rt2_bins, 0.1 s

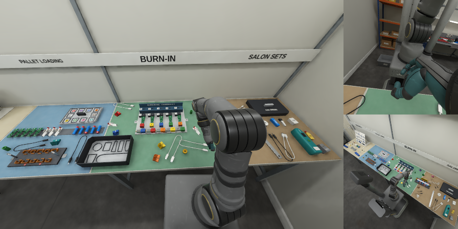R 287 -55 170, -15 -53 -84, -96 28 0, 13, tips 14 21 90, 14 57 91, 5 37 62. Base. Head 0 48. Camera 19 159 699, 67 0 -74, 0 -100 0

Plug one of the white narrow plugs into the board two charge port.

0 129 128 128 128 128 128 211 128 128 128 128 128 128 128 128 128 142 134 131 128 128
